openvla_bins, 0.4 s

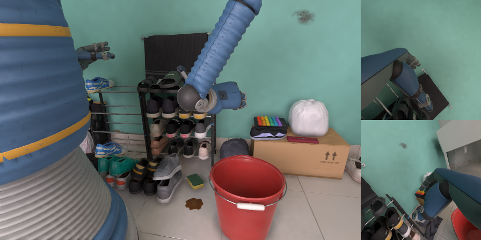R 167 -86 915, 2 15 99, 97 -24 2, 96, tips 27 14 199, 37 136 200, 7 137 200, -22 139 194. L -388 -369 1104, 90 -31 29, 42 55 -72, 154, tips 26 17 196, 37 -167 199, 7 -168 200, -22 -169 194. Camera 771, -6 -93 -36

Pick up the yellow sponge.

105 170 155 80 132 99 166 128 120 128 128 132 128 128 131 128 128 128 128 128 128 128 128 128 128 255 128 128 128 128 128 128 128 128 128 128 128 128
